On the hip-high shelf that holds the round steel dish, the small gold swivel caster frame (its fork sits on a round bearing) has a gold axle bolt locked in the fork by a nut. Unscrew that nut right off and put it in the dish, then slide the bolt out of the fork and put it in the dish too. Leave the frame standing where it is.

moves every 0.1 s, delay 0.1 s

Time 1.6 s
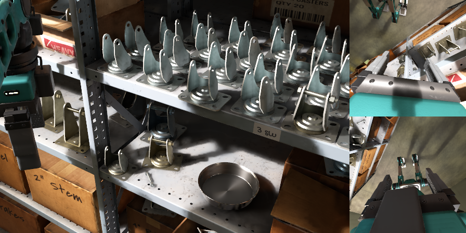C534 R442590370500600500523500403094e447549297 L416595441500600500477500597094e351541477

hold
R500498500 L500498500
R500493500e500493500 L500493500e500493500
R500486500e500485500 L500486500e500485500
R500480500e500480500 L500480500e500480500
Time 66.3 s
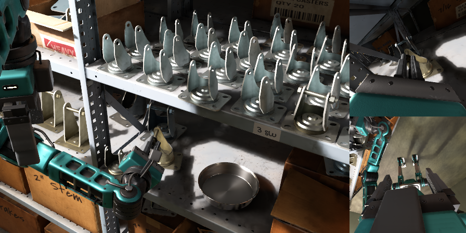C534 R442588369500600500523500403094e447547297 L482651454520499598581556484012e405639431

L499502499486500441500
L500502499486500441500
L500502499486500441500
L500502499486501442500
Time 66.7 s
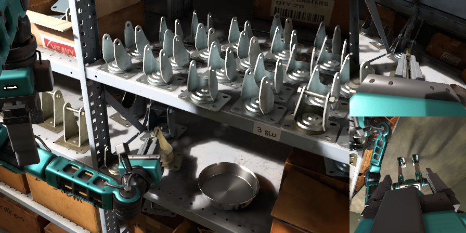C534 R442588369500600500523500403094e447547297 L482651454521499598594471480012e403641428

L499502499486501442500
L499502499485500441500
L499502499485500441500
L500502500487500447510
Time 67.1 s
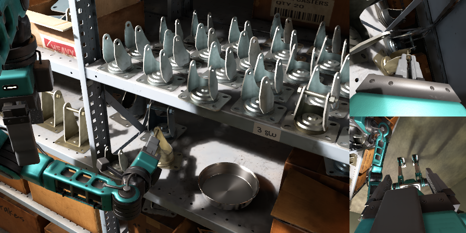C534 R442588369500600500523500403094e447547297 L482651454521499598537407491012e402643425

L500503500496500485500
L500503500506500530500
L500500500512500552500
L500499500513500557500
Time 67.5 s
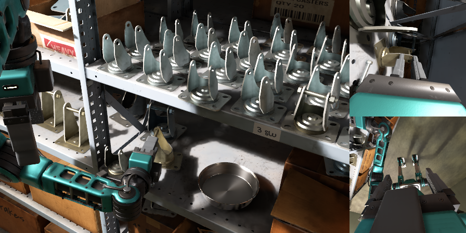C534 R442588370500600500523500403094e447547297 L482652454520500598517401496022e402643424

L500500501513499558500e504495509
L500500501513499558500
L500500501513500558500
L500500501513500558500
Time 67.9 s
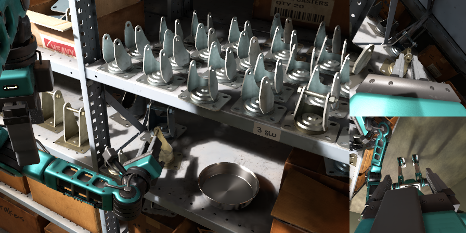C534 R442588369500600500523500403094e447547297 L482652454520500598585451482022e403641427

L500500501513500558500
L500500501513500558500
L500500500514500558500
L500500500514500558500
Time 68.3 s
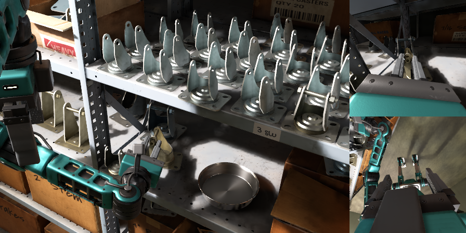C534 R442588369500600500523500403094e447547297 L482652454521500598591538481022e404640430

L500500500513500558500
L500500500512499555486
L500500500508500535500
L500500500502500509500
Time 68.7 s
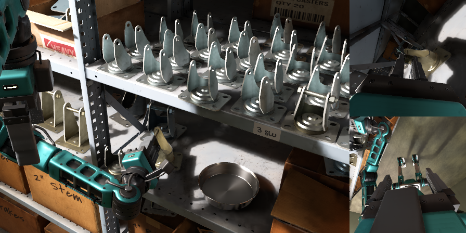C534 R442588369500600500523500403094e447547297 L482652454521500598529596494022e406637433

L500501500495500479500
L500502500489500456500
L500502500487500444500
L500502500486500441496
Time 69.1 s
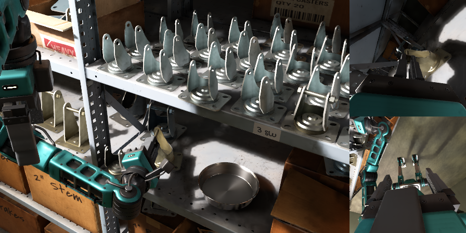C534 R442588369500600500523500403094e447547297 L482651454521499598549587490012e406638432

L500502499486501441500
L500502499486501442500
L500502499486500442500
L499502499486500442500
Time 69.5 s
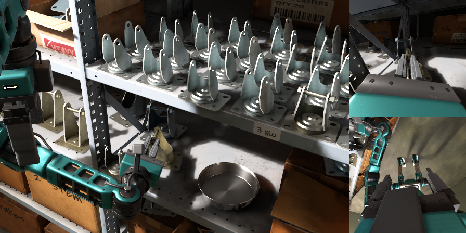C534 R442588369500600500523500403094e447547297 L482651454521499598597515479012e404640429

L499502499486500442500
L499502499486500441500
L500502500486500441500
L500502500486500442500
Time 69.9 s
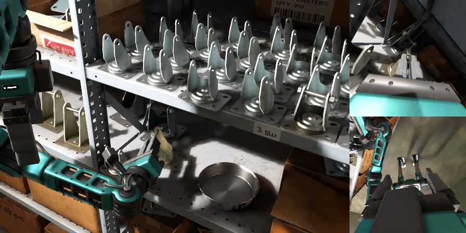C534 R442588369500600500523500403094e447547297 L482651454521499598572432484012e402642426

L499502499486501442500
L499502499487501444500
L500503499491500464500
L500503500496500486500
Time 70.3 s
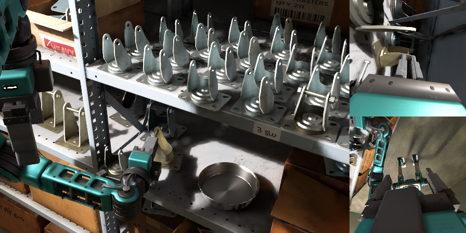C534 R442588369500600500523500403094e447547297 L482651454521499598495400500012e401644424

L500503500498500497500
hold
L500500500500500500500
hold
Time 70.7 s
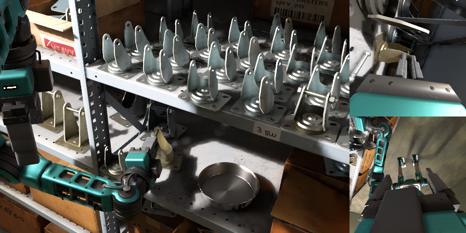C534 R442588369500600500523500403094e447547297 L482651454520499598483401502012e401644423

hold
hold
L500502500504500524510
L500503500510500548500
L499503500513500557500
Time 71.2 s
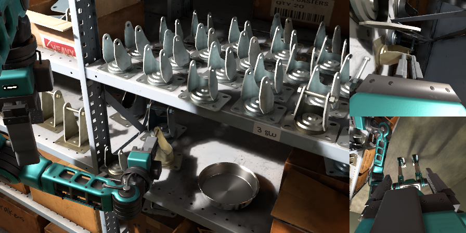C534 R442588369500600500523500403094e447547297 L482651454521500598507400498015e401644423

L500500500513499558500
L500499500513499558500
L500500501514500558500
L500501501513500558500
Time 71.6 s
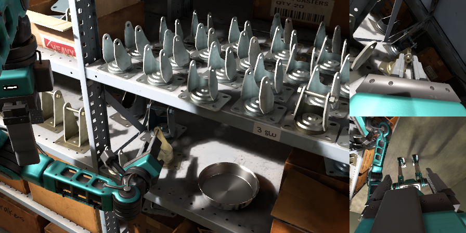C534 R442588369500600500523500403094e447547297 L482652454520500598581444483022e402643425

L500500500513500558500
L500499500513500558500
L500500500513500558500
L500500500514500558500
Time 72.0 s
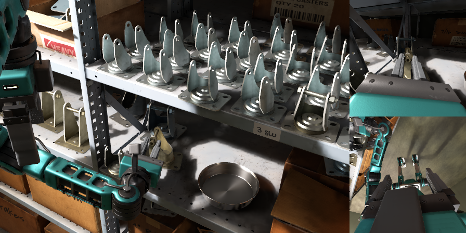C534 R442588369500600500523500403094e447547297 L482652454521500598594529480022e403641428

L500500500514500558500e506493508
L500500501513499558500
L500500501512499554486
L500500500507500532500
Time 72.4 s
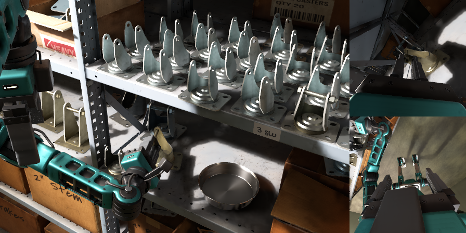C534 R442588370500600500523500403094e447547297 L482652454520500598536593493022e405639431

L500500500501500506500
L500501500494500477500
L500502500489501454500
L500502500487501444495
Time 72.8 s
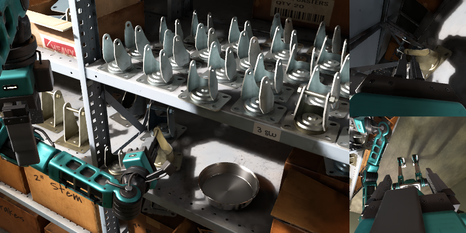C534 R442588369500600500523500403094e447547297 L482652454520500598542590491012e405638432

L500501501487500442500
L500501501486500442500
L500501501486500442504
L500500500487500443500
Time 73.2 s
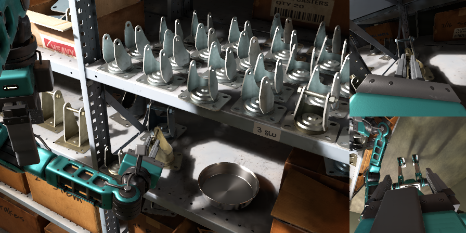C534 R442588369500600500523500403094e447547297 L482652454521500598595523480012e403641429

L500501500487500443500
L500501500486501442500
L500500500486500442500
L500501500486500443500
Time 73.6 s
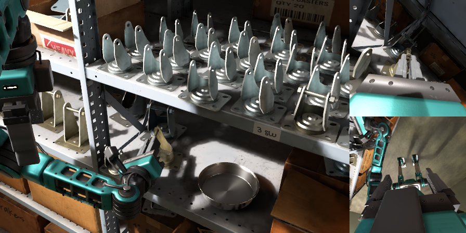C534 R442588369500600500523500403094e447547297 L482652454521499598577439483012e402642426

L500501500487500443500
L500501500487500443500
L499502500487500447500
L499502499491500466500
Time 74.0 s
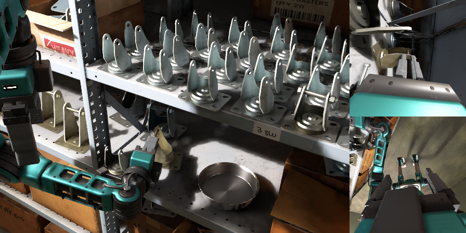C534 R442588369500600500523500403094e447547297 L482651454521499598503400498012e401643423

L499503497
hold
hold
hold
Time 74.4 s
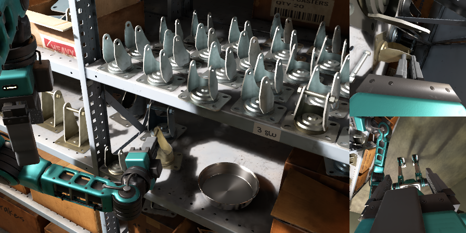C534 R442588369500600500523500403094e447547297 L482651454521499598482402502012e401644422

L500500500500500500500
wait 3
L499502500505500526510
L499503499510499550500
L499502499513499557500
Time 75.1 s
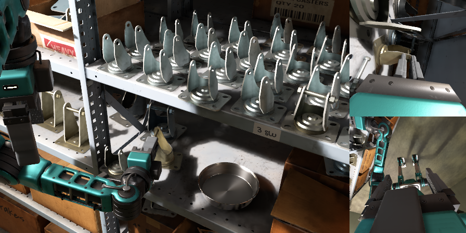C534 R442588369500600500523500403094e447547297 L482652454521500598508400498018e401644423

L500500500513500558500
L500500501513500558500
L500499500513500558500
L500499501514500558500
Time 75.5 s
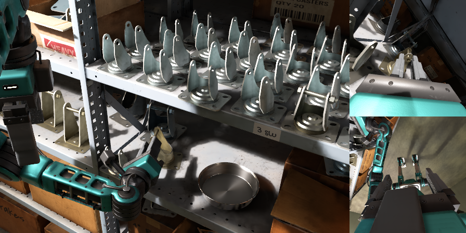C534 R442588369500600500523500403094e447547297 L482652454521500598581444483022e402643425

L500500501514500558500
L500500501513499558500
L501500500513499558500
L501500500513500558500
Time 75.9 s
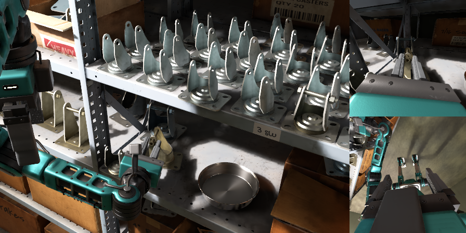C534 R442588369500600500523500403094e447547297 L482652454520500598594530481022e403642427

L500500500513500558500
L500500500513500557500
L500500500512500554486
L500500501508500533500
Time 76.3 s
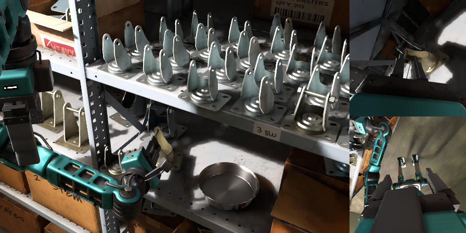C534 R442588369500600500523500403094e447547297 L482652454520500598537593493022e404640429

L500500500501500506500
L500501500494500477500
L500502500489501454500
L500502501487501443500
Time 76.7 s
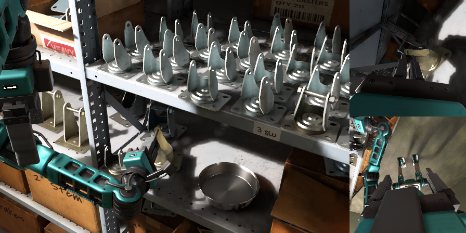C534 R442588369500600500523500403094e447547297 L482651454520499598542591492012e405639430

L500502501486500442496
L500502501486500442500
L500503500486500441500
L500503500486500441500
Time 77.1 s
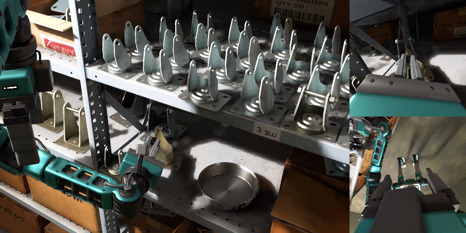C534 R442588369500600500523500403094e447547297 L482651454521499598595524480012e403641428

L500503501486501441500
L500503501486501442500
L500503500485501442500
L500503500485500442500
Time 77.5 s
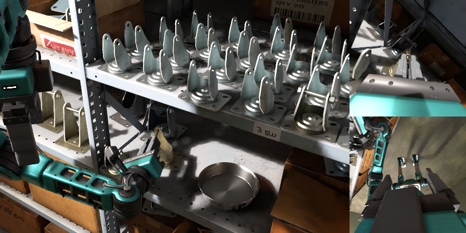C534 R442588369500600500523500403094e447547297 L482651454521499598578440483012e402643425

L500503500486500441500
L500503500486500441500
L500503500487501446500e498502498
L499503498491501466500
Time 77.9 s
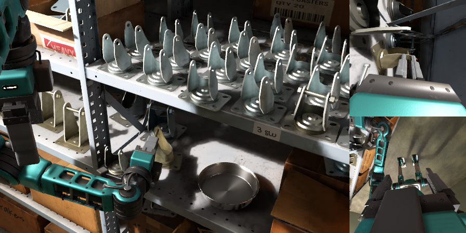C534 R442588369500600500523500403094e447547297 L482651454520499598503400498012e401644422

L499503497496500487500
hold
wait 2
L500500500500500500500
hold
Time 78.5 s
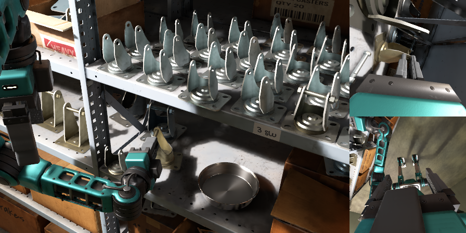C534 R442588369500600500523500403094e447547297 L482651454520499598483402502012e401644422

hold
hold
L500502499504500524510
L500502499510500548500
L499502499513500557500
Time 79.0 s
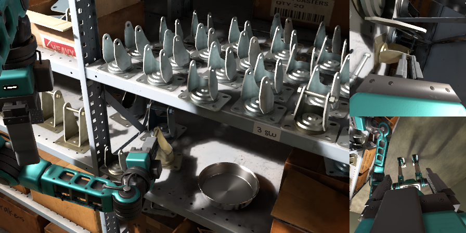C534 R442588369500600500523500403094e447547297 L482651454520499598497400500012e401644422

L499501500513500558500
L500500500513500558500
L500500501513500558500
L500500501514500558500
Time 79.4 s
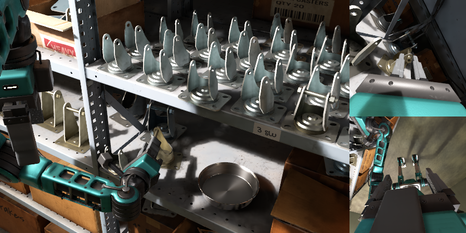C534 R442588369500600500523500403094e447547297 L482652453521500598574435484022e401643424

L500500500514499558500
L500500500513499558500
L500500500513500558500
L500500500513500558500
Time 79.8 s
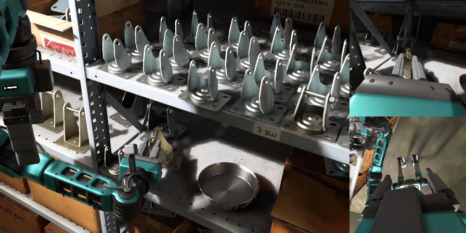C534 R442588369500600500523500403094e447547297 L482652453520500598596519480022e403642426

L500500500513500558500
L500500500513500558500
L500500500513500554486e505493508
L500500500508500532500
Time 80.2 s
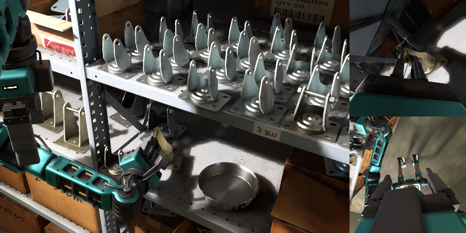C534 R442588369500600500523500403094e447547297 L482652453521500598545589490022e404640429

L500500501501500506500
L500500501494500477500
L501501501489500454500
L501502501487500444500
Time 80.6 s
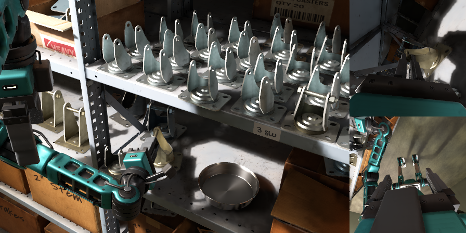C534 R442588369500600500523500403094e447547297 L482651454521499598533594494012e404639430

L500501501487501442496
L500501501486501442500
L501500501486500442500
L500500501487500443500
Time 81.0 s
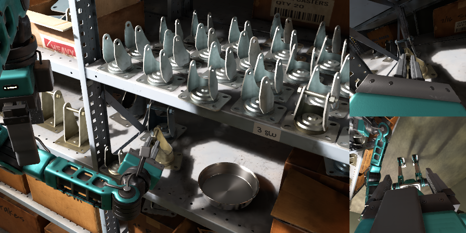C534 R442588370500600500523500403094e447547297 L482652454521500598592534480012e403641428

L500500501487500442500
L500500500487500442500
L500500500487500442500
L500500500487500443500
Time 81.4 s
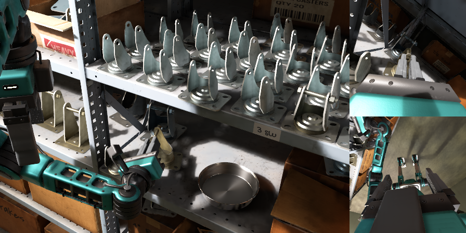C534 R442588369500600500523500403094e447547297 L482652454520500598583448482012e402643425

L500500500487500443500
L500501500487501443500
L500501499487501446500
L499502498491500466500
